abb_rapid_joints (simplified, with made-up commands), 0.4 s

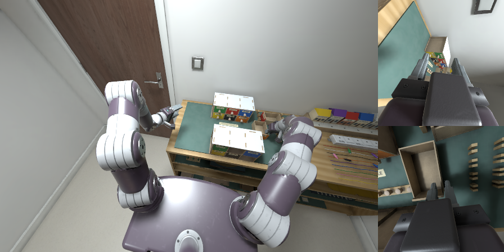R joints 28 67 14 48 17 35 -42, 614 -441 78, 34 1 -94, 2 -100 -1, 21. L joints 20 23 40 105 -53 -64 85, 539 194 243, 83 -46 -31, 14 -37 92, 60. Torso joints 789. Base. Camera 15 14 826, 58 12 -81, 20 -98 0
T_ROB_R: MoveAbsJ [28.1,67.2,13.8,48.3,17.5,34.6,-42.0], v10, fine, tool0;
T_ROB_R: g_MoveTo 21.1;
T_ROB_L: MoveAbsJ [20.3,22.9,40.1,104.6,-53.0,-64.2,85.2], v10, fine, tool0;
T_ROB_L: g_MoveTo 59.8;
Set_torso [789.3];
Set_base [0.0,0.0,0.0];

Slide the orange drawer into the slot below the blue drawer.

T_ROB_R: MoveAbsJ [27.9,71.5,12.6,45.0,17.3,34.6,-41.7], v60, fine, tool0;
T_ROB_L: MoveAbsJ [20.4,22.8,40.2,104.7,-53.0,-64.3,85.2], v10, fine, tool0;
Set_base [-0.1,-0.1,0.0];
